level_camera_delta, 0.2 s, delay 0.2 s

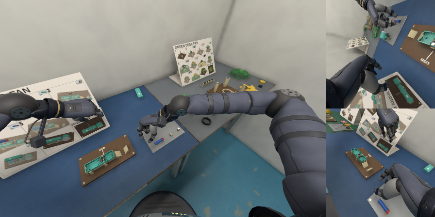R -75 435 241, -18 92 -33, -89 -1 46, 12, tips 15 27 125, 15 66 125, 7 43 74, -10 40 66, -21 39 59. L -313 380 313, -17 89 42, -92 0 -39, 29, tips 15 -16 124, 15 -77 125, 6 -44 74, -10 -40 66, -22 -39 59. Base. Camera 507, 0 72 70, 100 0 0

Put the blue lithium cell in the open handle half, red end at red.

R547511518493534505499t500500500i500500500m500500499r500500500l500500500 L479502482499500500501t500500500i500501500m500500500r500500500l500500500 B500500500
